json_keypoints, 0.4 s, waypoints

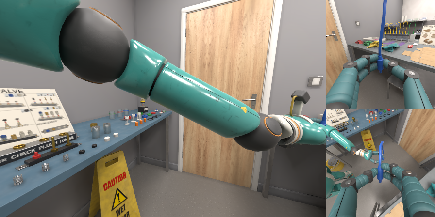R 433 -428 432, 45 54 -71, 77 -64 0, 6, tips 0 -14 144, 12 9 146, -12 11 146. L 550 -296 158, 50 -86 -6, -86 -50 -8, 7, tips 0 12 144, 12 -12 146, -12 -13 146. Base. Camera 197 22 244, 96 24 -14, 24 -97 0
{"right": {"points": [379.0, -492.3, 517.8, 422.7, -419.2, 432.2, 443.0, -436.1, 432.2], "thumb": [0.0, -13.7, 144.0], "index": [11.5, 8.7, 145.7], "middle": [-11.5, 10.9, 145.8]}, "left": {"points": [489.5, -192.7, 165.5, 537.8, -303.1, 157.1, 561.4, -289.5, 159.3], "thumb": [0.0, 12.0, 144.1], "index": [11.5, -12.1, 145.8], "middle": [-11.5, -12.7, 146.3]}, "base": [0.0, 0.0, 0.000]}

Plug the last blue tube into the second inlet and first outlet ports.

{"right": {"points": [379.9, -492.7, 517.4, 426.1, -421.6, 431.9, 441.5, -434.5, 431.9], "thumb": [0.0, 11.6, 129.9], "index": [11.5, -10.9, 135.9], "middle": [-11.5, -9.5, 136.1]}, "left": {"points": [490.4, -193.2, 165.0, 541.9, -301.7, 156.8, 559.2, -291.8, 158.4], "thumb": [0.0, -14.0, 128.6], "index": [11.5, 7.3, 135.9], "middle": [-11.5, 8.6, 136.0]}, "base": [-22.9, -0.5, 0.019]}
